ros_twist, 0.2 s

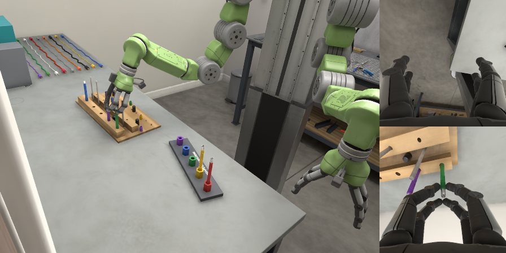R 517 -400 131, 40 -13 -91, 31 95 0, 9, tips 18 -11 147, 18 13 147, -18 7 147, -18 -8 147. L 452 376 177, 0 0 -100, 0 -100 0, 126, tips 18 74 147, 18 -74 147, -18 -74 147, -18 74 147. Base. Camera 1054 394 670, -67 -51 -54, -65 76 8

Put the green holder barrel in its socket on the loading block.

right_twist: {linear: {x: 0.000, y: 0.000, z: 0.000}, angular: {x: 0.00, y: 0.00, z: 0.00}}
right_gripper: {position: 0.000}
right_thumb: {thumb_x: 0.000, thumb_y: 0.023, thumb_z: -0.011}
right_index: {index_x: 0.000, index_y: -0.030, index_z: -0.013}
right_middle: {middle_x: 0.000, middle_y: -0.012, middle_z: -0.013}
right_ring: {ring_x: 0.000, ring_y: 0.012, ring_z: -0.011}
left_twist: {linear: {x: 0.000, y: 0.000, z: 0.000}, angular: {x: 0.00, y: 0.00, z: 0.00}}
left_gripper: {position: 0.126}
left_thumb: {thumb_x: 0.000, thumb_y: 0.000, thumb_z: 0.000}
left_index: {index_x: 0.000, index_y: 0.000, index_z: 0.000}
left_middle: {middle_x: 0.000, middle_y: 0.000, middle_z: 0.000}
left_ring: {ring_x: 0.000, ring_y: 0.000, ring_z: 0.000}
cmd_vel: {linear: {x: 0.000, y: 0.000}, angular: {z: 0.00}}
